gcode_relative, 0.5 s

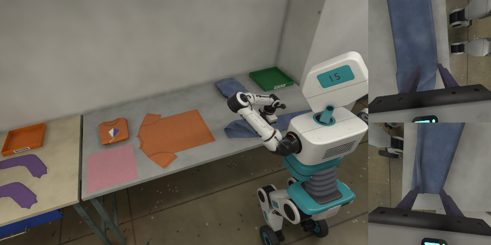R 379 -345 849, 14 0 -99, 99 1 14, 71. L 349 131 854, 14 0 -99, -99 -1 -14, 58. Base. Camera -563 867 1936, 72 -17 -67, -29 -95 -8

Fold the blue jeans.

T1 G91 G1 X-3.4 Y-1.6 Z11.5 A0.0 B1.2 C0.0 S70.7
T2 G91 G1 X-1.9 Y0.8 Z10.8 A0.0 B1.3 C-1.2 S70.1
